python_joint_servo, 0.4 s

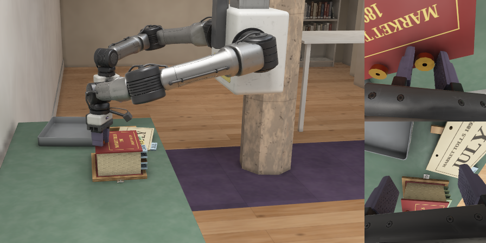R joints 73 59 -85 111 79 -84 126, 473 -307 984, 0 0 -100, -96 -27 0, 94. L joints 79 13 -102 85 81 -74 -137, 521 0 920, 0 0 -100, 51 86 0, 33. Torso joints 402. Base. Camera 607 1696 1519, -21 -93 -30, -98 21 2
right.servo_j([1.274, 1.036, -1.489, 1.931, 1.372, -1.463, 2.193])
right.gripper.move(0.094)
left.servo_j([1.384, 0.235, -1.785, 1.482, 1.405, -1.298, -2.393])
left.gripper.move(0.033)
torso.move(0.402)
base.move(0.000, 0.000, 0.000)

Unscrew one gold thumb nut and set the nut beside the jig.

right.servo_j([1.273, 1.035, -1.489, 1.929, 1.371, -1.461, 2.192])
left.servo_j([1.394, 0.233, -1.800, 1.480, 1.414, -1.287, -2.709])
left.gripper.move(0.000)
